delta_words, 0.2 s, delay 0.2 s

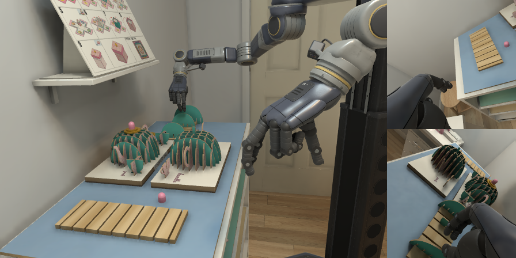R -65 320 1258, 0 100 -1, -15 -1 -99, 13, tips 14 33 124, 24 60 126, 6 60 125, -10 41 66, -22 39 60. L 137 213 436, 0 100 1, 100 0 10, 96, tips 15 12 123, 24 -105 125, 6 -106 126, -10 -40 66, -21 -39 60. Base. Camera 436, -2 32 95, 100 6 0

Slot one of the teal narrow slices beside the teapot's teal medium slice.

R left 1 down 2 away 14 tipaway 0 close 1t500500500i500500500m500500500r500500500l500500500 L right 0t500500500i500499500m500500500r500500500l500500500 B500500500
